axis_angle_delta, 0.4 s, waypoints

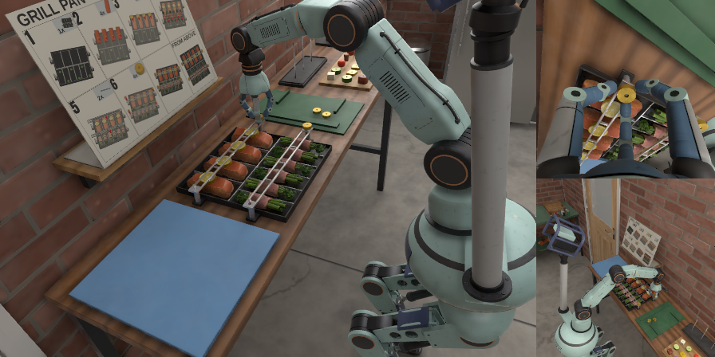R 539 -194 68, 0 0 -100, -99 12 0, 32, tips 0 -23 147, 21 12 146, -21 12 146. Base. Camera 47 810 692, 34 -71 -62, -93 -36 -10

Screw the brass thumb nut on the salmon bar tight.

position: 0.0 0.0 0.1; rotation: 0.00 0.00 1.00 6.0; gripper: 3.6; thumb: 0.0 -0.2 0.0; index: 0.1 0.0 0.0; middle: -0.2 0.1 0.0
base: 0.0 0.0 0.0
